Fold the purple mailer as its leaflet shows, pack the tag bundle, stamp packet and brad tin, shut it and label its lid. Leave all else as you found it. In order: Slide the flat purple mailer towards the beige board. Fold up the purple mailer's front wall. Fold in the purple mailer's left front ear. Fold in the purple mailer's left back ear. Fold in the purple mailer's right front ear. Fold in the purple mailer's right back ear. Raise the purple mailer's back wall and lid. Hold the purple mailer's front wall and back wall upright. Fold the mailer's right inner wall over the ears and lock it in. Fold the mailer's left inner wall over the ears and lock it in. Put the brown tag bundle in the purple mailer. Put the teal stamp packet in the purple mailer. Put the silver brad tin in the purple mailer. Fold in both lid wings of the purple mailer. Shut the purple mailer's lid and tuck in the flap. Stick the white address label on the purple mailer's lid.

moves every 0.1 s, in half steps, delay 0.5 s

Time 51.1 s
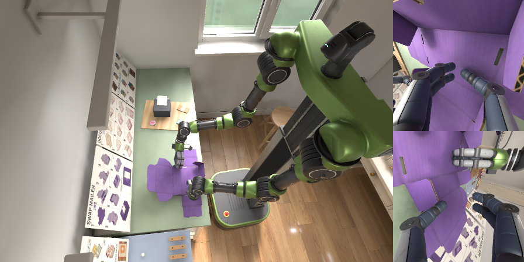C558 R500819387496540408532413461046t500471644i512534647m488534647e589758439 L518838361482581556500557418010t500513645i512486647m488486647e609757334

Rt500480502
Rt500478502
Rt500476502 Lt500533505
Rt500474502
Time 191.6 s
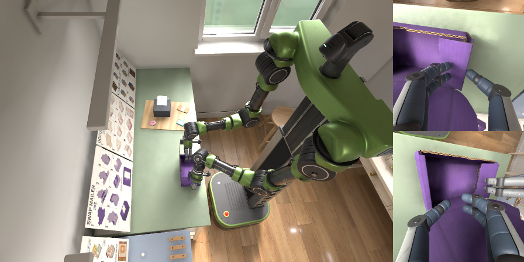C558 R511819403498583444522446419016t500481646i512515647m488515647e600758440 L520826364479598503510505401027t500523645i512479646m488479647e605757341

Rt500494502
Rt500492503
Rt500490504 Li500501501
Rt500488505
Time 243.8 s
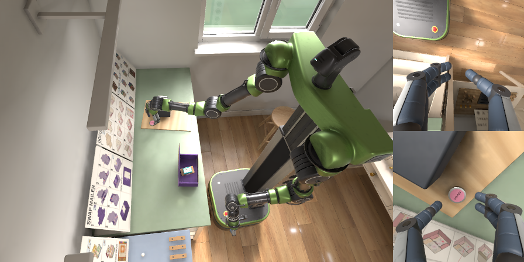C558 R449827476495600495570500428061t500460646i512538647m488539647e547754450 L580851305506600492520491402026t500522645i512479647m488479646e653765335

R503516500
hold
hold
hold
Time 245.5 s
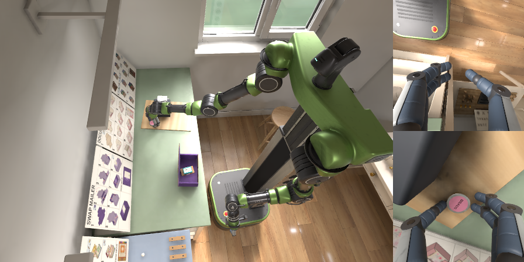C558 R448837476495600495570500428046t500470646i512538647m488529647e542750451 L580851305506600492520491402026t500522645i512479647m488479646e653765335

R503500500
R501494502i500491500m500489498
R501484502m500487497
R502470499
R502454499t500508498i500497499
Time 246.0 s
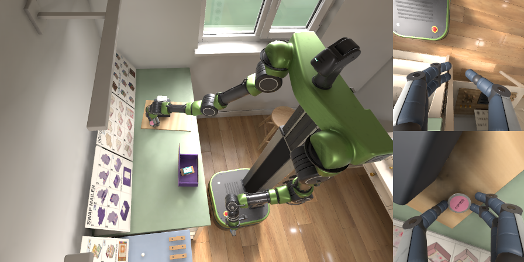C558 R448837476495600495570500428043t500473645i512538646m488528647e542750451 L580851305506600492520491402026t500522645i512479647m488479646e653765335

R503440497
R514440483503502497500
R537458452507504496500
R569470430513508494500
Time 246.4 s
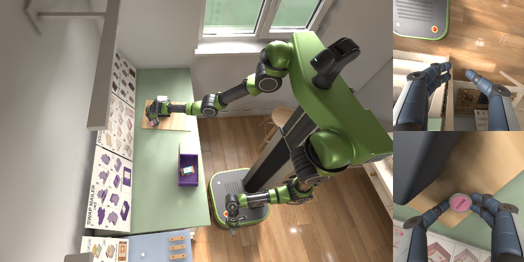C558 R448836476495600495570500428038t500474645i512530646m488529647e544751451 L580851305506600492520491402026t500522645i512479647m488479646e653765335

R600470426519514494500
R622460434523516496500
R636454440521518497500
R639450443516516500500
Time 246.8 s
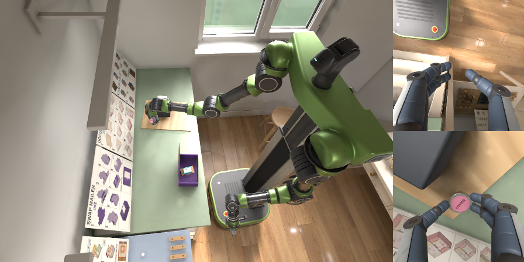C558 R449827475495600496569501428037t500474645i512529646m488529647e548755449 L580851305506600492520491402026t500522645i512479647m488479646e653765335

R639452443510516502500
R636454440504512502500
R634456434498510501500
R630460427494506500500
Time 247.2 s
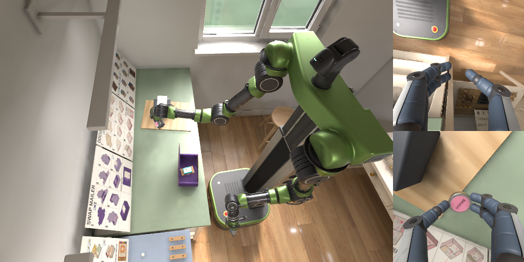C558 R465822463498600507564507424037t500474645i512529646m488529647e566765441 L580851305506600492520491402026t500522645i512479647m488479646e653765335

R628464418490502501500
R622470412486498499500
R617478403480494499500
R607488394476490497500
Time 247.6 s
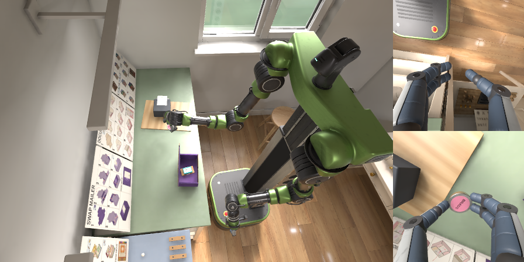C558 R487814453497599513557513419037t500474645i512529646m488529647e587770439 L580851305506600492520491402026t500522645i512479647m488479646e653765335

R593502382473486494500
R571518375474484491500
R548536366475486490500
R517550364479490491500
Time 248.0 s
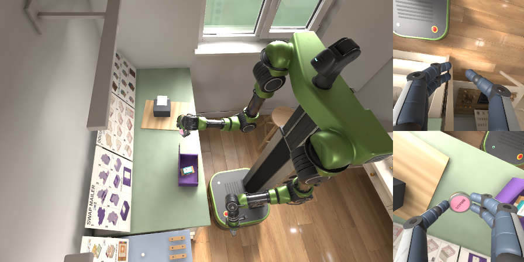C558 R508808439496600508556509418037t500474645i512529646m488529647e604771441 L580851305506600492520491402026t500522645i512479647m488479646e653766335

R485560367486498493500
R459558379496504498500
R441550395505512506500
R447534414510518512500
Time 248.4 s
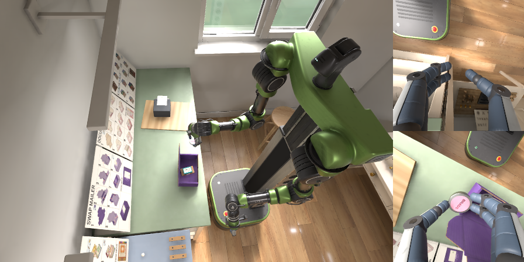C558 R522809419498600494562497422037t500474645i512529646m488529647e610770445 L580851305506600492520491402026t500522645i512479647m488479646e653766335

R468514433513520518500
R489500454512518516500
R500494476
hold
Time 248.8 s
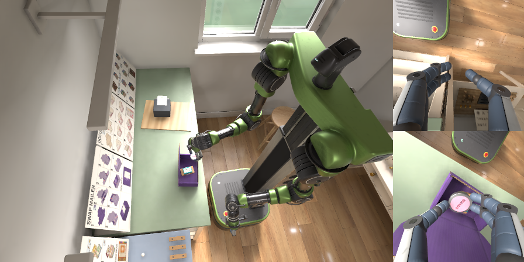C558 R520818398501599488563490423037t500474645i512529646m488529647e599771439 L580851305506600492520491402026t500522645i512479647m488479646e653766335

hold
hold
R500510503
R500522503
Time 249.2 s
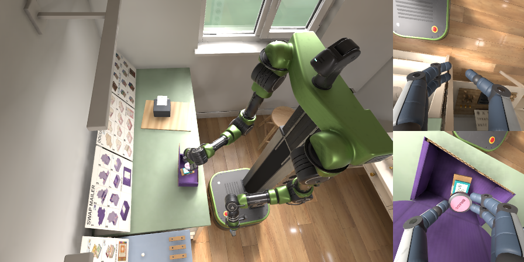C558 R514821388493600495556500417037t500474645i512529646m488529647e593770433 L580851305506600493520491402026t500522645i512479647m488479646e653766335

R500544503
R501558502
R501558502m500486497
R501546502
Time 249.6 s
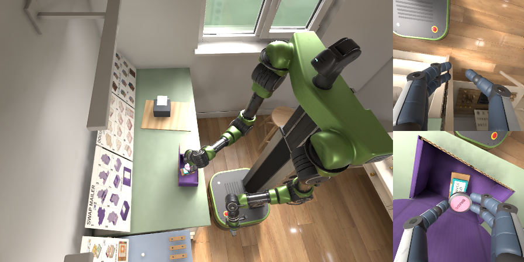C558 R514821387490599497554502416037t500474645i512529646m488529647e592770432 L580851305506600493520491402026t500522645i512479647m488479646e653766335

R501528502
R501516502
hold
hold
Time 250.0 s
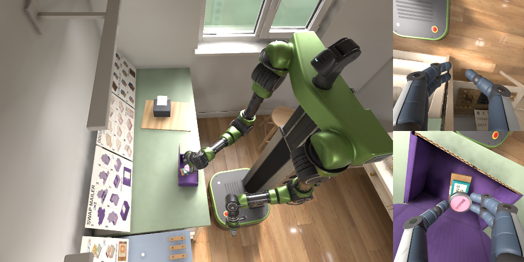C558 R514828387491600497554502416037t500474645i512529646m488529647e592770432 L580851305506600493520491402026t500522645i512479647m488479646e653766335

hold
Rt500504499i500499500m500493499
Rt500501500i500500501m500500501
Rt500499500i500502500m500501500
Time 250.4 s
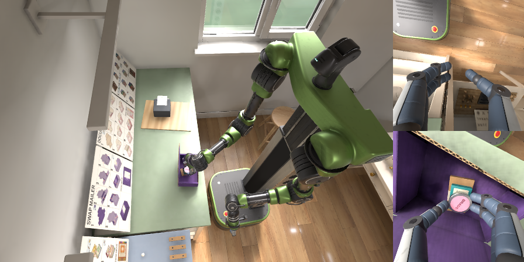C558 R514833387491599497554502416037t500474645i512529645m488529647e592770432 L580851305506600493520491402026t500522645i512479647m488479646e653766335

Rt500497500i500503500m500503500
Rt500496500i500504500m500503500
Rt500492500i500506500m500506499
Rt500493500i500504500m500504499
Ri500502500
Ri500500501
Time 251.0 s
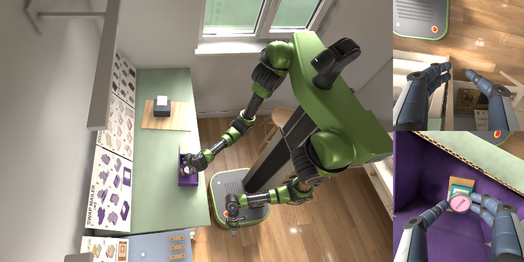C558 R514833387491599496554502416040t500473645i512530646m488530647e592770432 L580851305506600493520491402026t500522645i512479647m488479646e653766335

Rt500499500
R503498500
R503494500
R503482500
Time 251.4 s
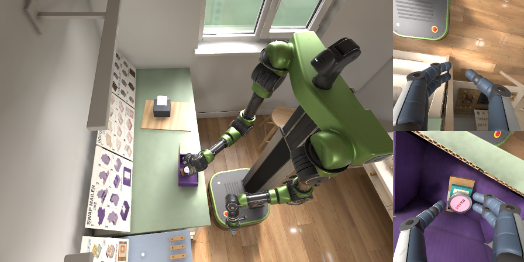C558 R514833387491599496554502416053t500465645i512535646m488535647e592770432 L580851305506600493520491402026t500522645i512479647m488479646e653766335

R501466502
R501446502
R501426502
R501412502
R501408502
R501424502
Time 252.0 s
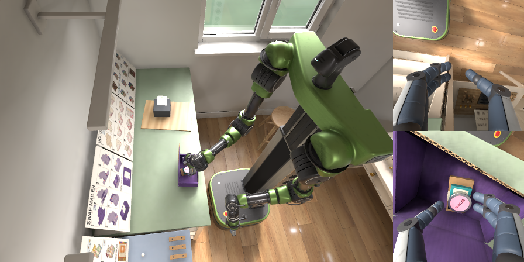C558 R514832387491599497554502416054t500464645i512535647m488535646e592770432 L580851305506600493520491402026t500522645i512479647m488479646e653766335

R501454502
hold
R501494502
hold
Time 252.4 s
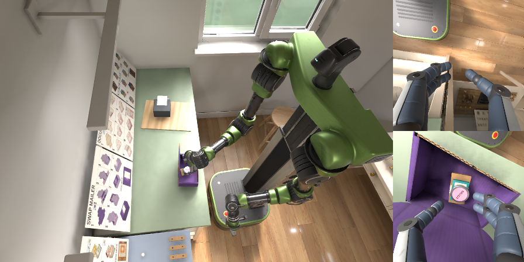C558 R514820387490599496554502416054t500464645i512535647m488535646e592770432 L580851305506600493520491402026t500522645i512479647m488479646e653766335

hold
R509500526495488491500t500504500i500496500m500496500 L483494514505488509500t500504500i500497500m500497500
R516498555490478482500t500510500i500489500m500489500 L465484527511474519500
R524482588481468475500t500503500i500497500m500497500 L450456543516456528500
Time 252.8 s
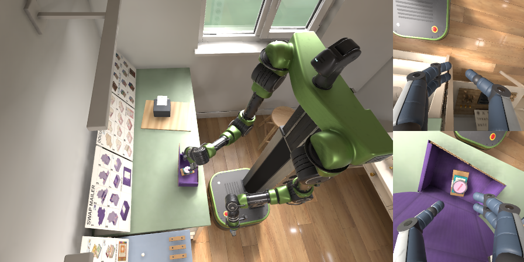C558 R514812387490599496554502416054t500464645i512535647m488535646e591770432 L580851305506600493520491402026t500522645i512479647m488479646e653766335

R524458604473466475500t500502500i500498500m500498500 L448426553520446535500
R513422603463464482500i500499500m500499500 L449398560526440539500
R496396590457462493500t500505499i500495499m500496499 L450384565531440542500
R476376576456462507500t500503500i500496500m500497500 L444386567537440542500
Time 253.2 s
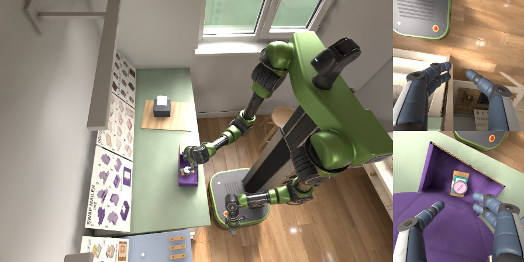C558 R515812390495600494558498419046t500468645i512531647m488532646e593770434 L577850307502600495526495404031t500525645i512477647m488477646e652766335

R463374567460460518500t500500501i500499500m500500501 L434398568541442541500
R447388561465458530500t500503500i500497500m500497500 L419418565546444537500
R438416557475454538500t500502500i500498500m500497500 L402436561550446533500
R443474544487458537500t500503499i500497499 L387454556555446529500
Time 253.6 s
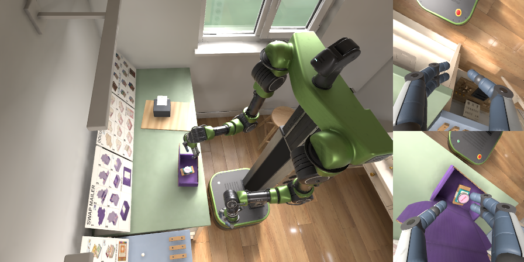C558 R517802406510596475572476435040t500471645i512528647m488528646e600771440 L568836317480598506554516418033t500526645i512476647m488476646e654765334

R457530530499464533500t500499500i500499500m500499500 L375470548556446525500
R477558522505472527500t500500501i500501500 L363486537558444518500
R491556523508480525500i500501500 L354498526560444511500
R500534518507488518500t500501500 L347506516561446500500
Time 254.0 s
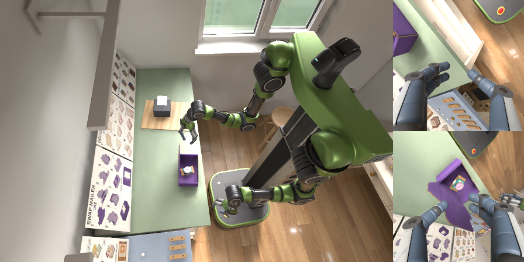C558 R509783416505590457588476460034t500474645i512525647m488526647e597771440 L555821328456588518571546447033t500526645i512476647m488476646e653765334

R502516511 L345514510560448490500
L345516505557450477500
L354514505555456466500
L375500508548464458500
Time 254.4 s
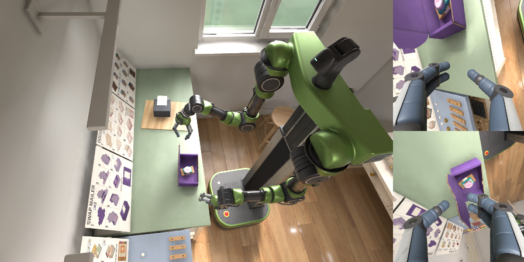C558 R503789421498591458597492477033t500474646i512524646m488525646e601771440 L533817336439574527575566489033t500526645i512476647m488476646e639769334

L400486513541474456500
L427466516534480460500
L448456516529484467500
L471462512520490480500
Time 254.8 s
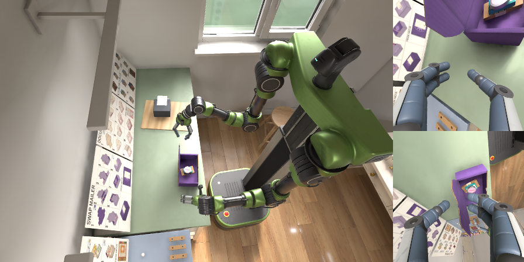C558 R503791423495591460598496480033t500475645i512525646m488525646e604771440 L507820338438571533578554532033t500526645i512476647m488476646e613771330

hold
L497492503
hold
hold
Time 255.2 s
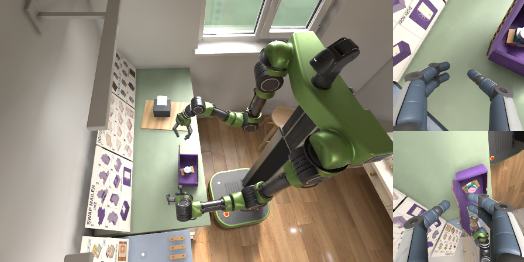C558 R503791423495591460598496480033t500475645i512525646m488525646e604771440 L493816340450577541582525552033t500526645i512476647m488476646e591766326

hold
R503496500 L503494500
R503484500e497484500 L503484500e497484500
R503466500e497466500 L503466500e497466500
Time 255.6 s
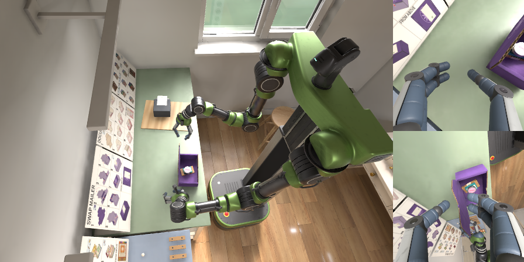C558 R503791423495591460598496479033t500475645i512525646m488525646e604771440 L491814341453577543581519555033t500526645i512476647m488476646e588764325

R503448500e496452501 L501448502e497450500
R503434500e493446501 L503434500e497446500
R503434500e492446499 L503434500e497444500
R502440499e494446500 L503440500e497444500
R503446500e497446500 L501444502e496444498
R503446500e497446500 L500444500e496444498
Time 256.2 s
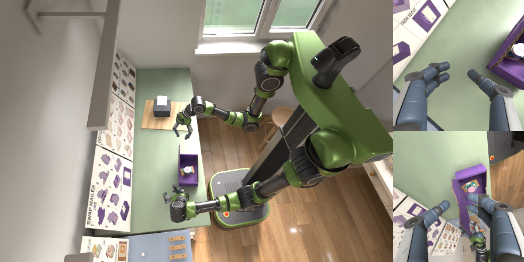C558 R503788423495591460598496479033t500475645i512525646m488525646e604767440 L491810341453577543581519555033t500526645i512476647m488476646e588760325

R503446500e497446500 L500444500e497444500
R503448500e498446501 L503448500e497444500
R503460500e503448500 L503460500e497446500
hold
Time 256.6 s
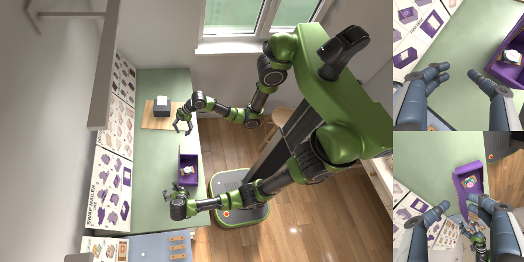C558 R503777423495591460598496479033t500475645i512525646m488525646e603758440 L491800341453577543581519555033t500526645i512476647m488476646e588751325

hold
hold
hold
B499499501
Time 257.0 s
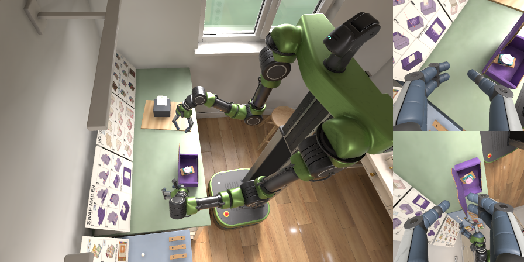C558 R503768423495591460598496479033t500475645i512525646m488525646e603749440 L491791341452577543581520555033t500526645i512476647m488476646e588742325

B492492506
B482482515
B475474521
B476475521
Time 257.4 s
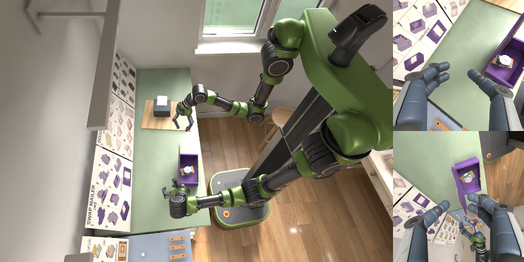C558 R503767423495591460598496480033t500475645i512525646m488525646e604747440 L491789341453577543581519555033t500526645i512476647m488476646e588740325

B484483513
hold
hold
hold
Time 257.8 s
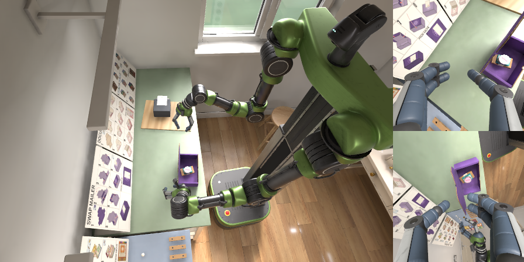C558 R505767423497592460598496482033t500475645i512525646m488525646e607747447 L495790342452576543580519557033t500526645i512476647m488476646e595740331

hold
hold
hold
hold
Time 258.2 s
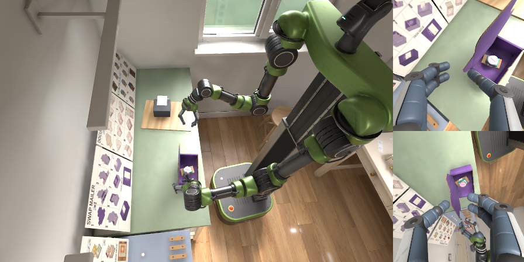C558 R511766430497591459599497485033t500475645i512525646m488525646e609747451 L503788348450577540578521559033t500526645i512476647m488476646e599740335

hold
hold
hold
hold
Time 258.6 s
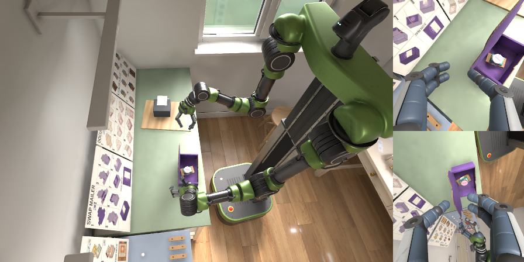C558 R509767426498592460599496485033t500475645i512525646m488525646e609747451 L501790344450576541578519560033t500526645i512476647m488476646e599740335

hold
hold
R487516506504492489500 L504518502
R467538505507486481500 L501538502
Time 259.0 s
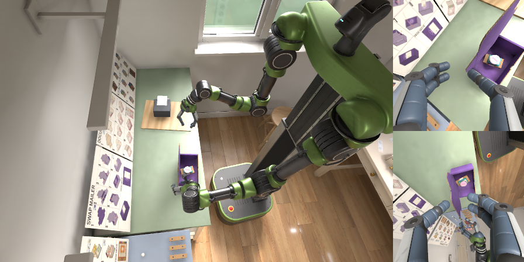C558 R509767428497591459599496485033t500475645i512525646m488525646e609747451 L502789346450577540578520559033t500526645i512476647m488476646e599740335

R446568502510490481500 L502554499
R442592500511498491500 L500552497
R458606494505506506500 L503536497
R481608490499510517500
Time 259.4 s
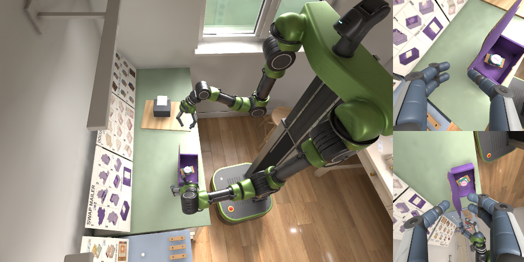C558 R509767427498592460599496485033t500475645i512525646m488525646e608747451 L501789345450576541578520559033t500526645i512476647m488476646e599740335

R501596489490508519500
R511580488489506515500 L507498502
R509552492
hold
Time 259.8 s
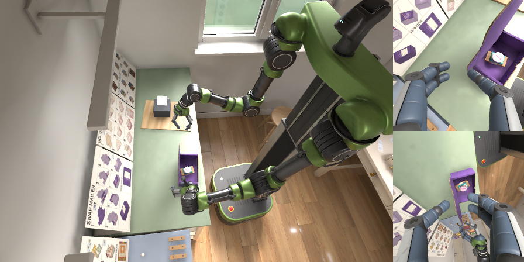C558 R501779428508593464599487490033t500475645i512525646m488525646e598746450 L501798345450577541578519559033t500526645i512476647m488476646e598740334

hold
R502502499498500501500
hold
hold
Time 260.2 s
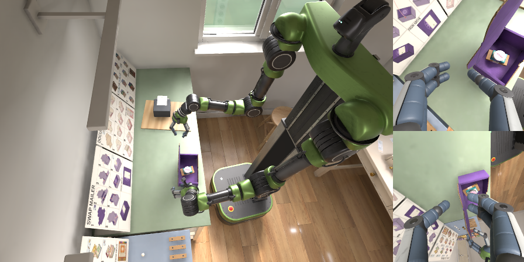C558 R500794426499592460599495486033t500475645i512525646m488525646e604747451 L502799345450576541578520559033t500526645i512476647m488476646e599740335

hold
hold
hold
R499498498
